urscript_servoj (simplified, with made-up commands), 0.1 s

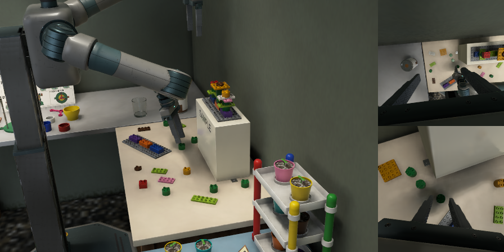R joints 68 20 -106 106 49 -83 -53, 527 -74 55, 23 -14 -96, -53 -85 0, 48. L joints 109 20 -92 79 -74 98 -120, 663 80 502, 0 0 -100, 0 -100 0, 128. Torso joints 863. Base. Camera 109 -1808 911, 24 88 -41, 96 -28 -5
right: servoj([1.1813, 0.3501, -1.8538, 1.8452, 0.8586, -1.4570, -0.9168])
right: rq_move(159)
left: servoj([1.8944, 0.3414, -1.5987, 1.3744, -1.2886, 1.7075, -2.0933])
left: rq_move(0)
set_torso([0.863])
set_base([0.000, 0.000, 0.0000])

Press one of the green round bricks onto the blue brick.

right: servoj([1.1806, 0.3510, -1.8592, 1.8423, 0.8486, -1.4515, -0.9256])
set_base([0.000, 0.000, -0.0003])
